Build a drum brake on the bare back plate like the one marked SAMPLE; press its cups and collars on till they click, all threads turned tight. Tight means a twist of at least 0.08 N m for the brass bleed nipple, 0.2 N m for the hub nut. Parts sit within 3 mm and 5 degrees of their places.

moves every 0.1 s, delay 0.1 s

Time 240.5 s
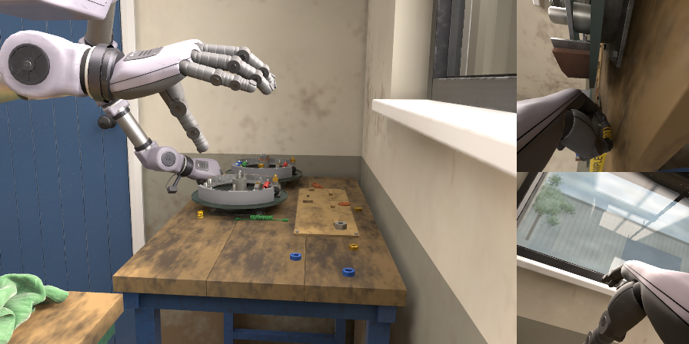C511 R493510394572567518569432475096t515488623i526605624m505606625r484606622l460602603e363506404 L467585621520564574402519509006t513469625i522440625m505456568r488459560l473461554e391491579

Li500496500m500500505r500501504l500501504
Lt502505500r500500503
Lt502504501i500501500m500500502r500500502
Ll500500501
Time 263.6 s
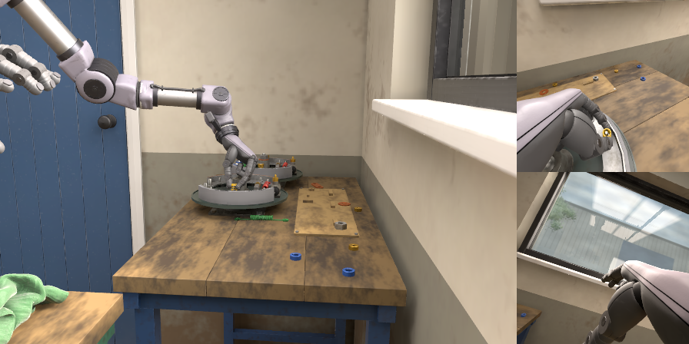C511 R431510389572567519569432476096t515488623i526605624m505606625r484606622l460602603e301506398 L486567550477587457404486523003t515466624i521443625m505455563r488458556l472460551e400500553

L500506500
L500505500
L500503500
L500501500
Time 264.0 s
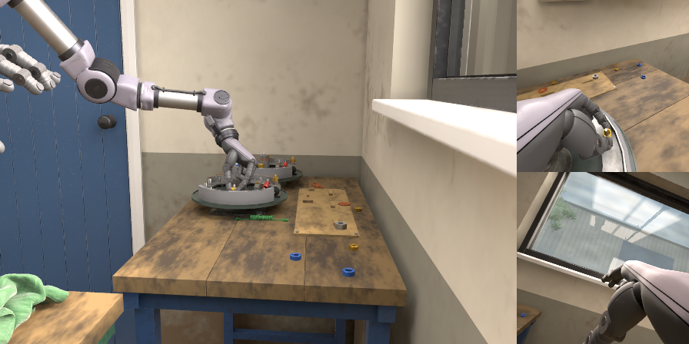C511 R431510389572567519569432476096t515488623i526605624m505606625r484606622l460602603e301506398 L486569550477587457404486523003t515466624i521443625m505455563r488458556l472460551e401500552

hold
hold
Lt502494498i499506498r500499499
Lt501498499i500502499r500499500
Lt500501500i500499500r500501500
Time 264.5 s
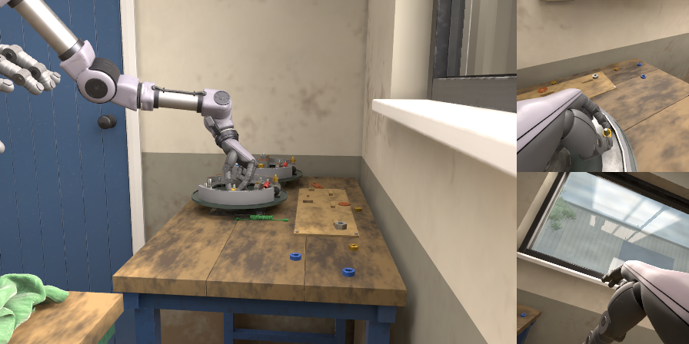C511 R431510389572567519569432476096t515488623i526605624m505606625r484606622l460602603e301506398 L486569550477587457404486523003t515467624i521443625m505455563r488457556l472460551e401500552

Lr500501501
Lt500501500i500499500
Lt500501500i500499500
Lt500503500i500497500
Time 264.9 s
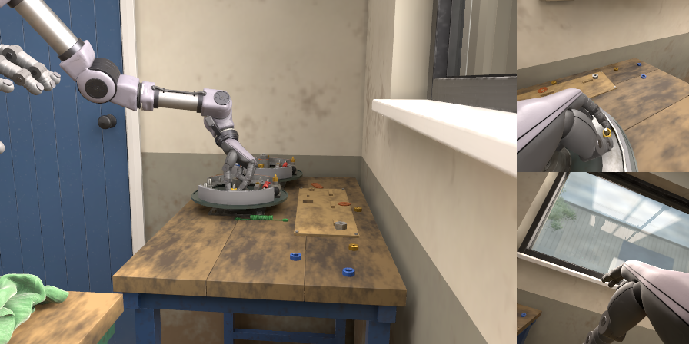C511 R431510389572567519569432476096t515488623i526605624m505606625r484606622l460602603e301506398 L486569550477587457404486523006t515468624i522441625m505455563r488458557l472460551e401500552

hold
Li500497500m500501504r500501503l500501503
hold
Li500498500r500501503
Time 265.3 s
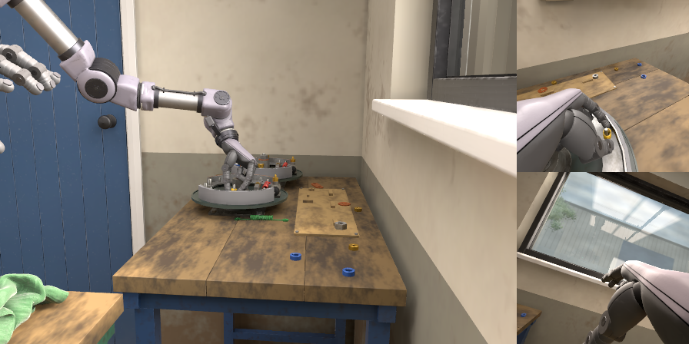C511 R431510389572567519569432476096t515488623i526605624m505606625r484606622l460602603e301506398 L486569550477587457404486523009t515471624i522438625m505456566r488459558l473461553e401500552

Li500498500r500500501
L500498500
L500491500i500498501
L500483500
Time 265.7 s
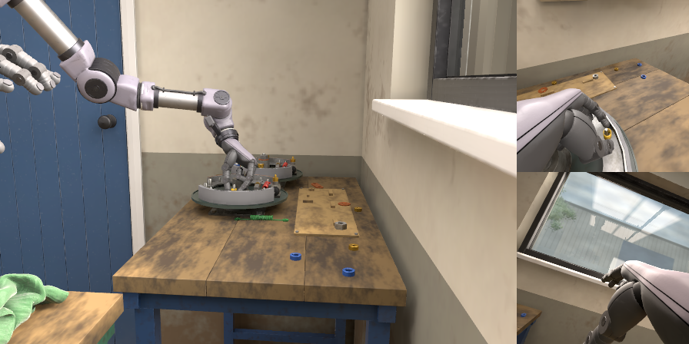C511 R431510389572567519569432476096t515488623i526605624m505606625r484606622l460602603e301506398 L486568550477587457404486523010t515471624i522436625m505456567r488459560l473461554e401500553

L500479499
L500480499m500500502r500500502l500501502
L500487500i500501500m500500504r500501504l500501504
Lm500500505r500501504l500501504
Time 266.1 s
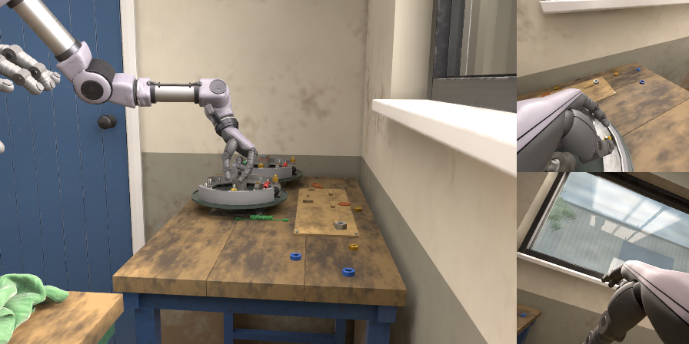C511 R431510389572567519569432476096t515488623i526605624m505606625r484606622l460602603e301506398 L486560549477587457404486523010t515471624i522435626m505456569r489459562l473462556e398500555

Lm500500504r500500503l500500503
L500500500m500500503r500500502l500500502
Li500499500
Lt500505501i500494501
Lt500517503i502481503
